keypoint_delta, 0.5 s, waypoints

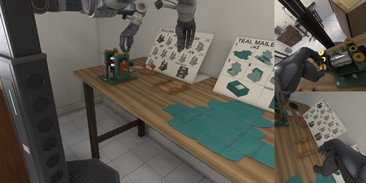R 184 165 832, 0 100 0, 27 0 96, 44, tips 15 17 124, 22 76 126, 4 76 126, -13 76 121, -27 78 109. L -60 229 1092, 0 100 -1, 60 1 80, 16, tips 15 -32 123, 24 -62 125, 6 -64 124, -10 -40 60, -21 -41 54. Base. Camera 411, 0 41 91, 100 0 0

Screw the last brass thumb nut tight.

R500500500t500500500i500501500m500500500l500500500 L499498500469500524533501479t499509501i500492500m500493501r500500506l501501505 B500500500
